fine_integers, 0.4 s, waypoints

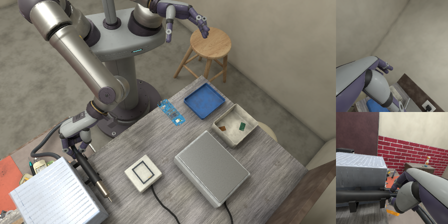R 614 -238 60, 46 -25 -85, -11 -97 23, 0, tips 13 45 133, 23 55 135, 6 33 79, -11 27 70. L 389 197 244, 97 -5 -23, -8 -99 -12, 106, tips 17 12 136, 28 -115 137, 6 -116 138, -18 -116 134. Camera 908 -76 781, -43 20 -88, 32 95 6
61420,-23828,6017,28021,-675,6984,0,1264,4531,13336,2280,5487,13450,550,3270,7946,-1097,2733,6997,38926,19733,24407,-24179,2146,-19166,10560,1653,1208,13575,2840,-11489,13726,550,-11557,13784,-1765,-11606,13377

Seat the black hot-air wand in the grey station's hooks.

61479,-23799,5373,27940,-518,5953,0,1956,7008,12236,2080,3287,12232,550,3216,7856,-1089,2733,6981,38933,19734,24400,-24185,2148,-19166,10560,1653,1207,13576,2840,-11489,13726,550,-11557,13784,-1765,-11606,13377
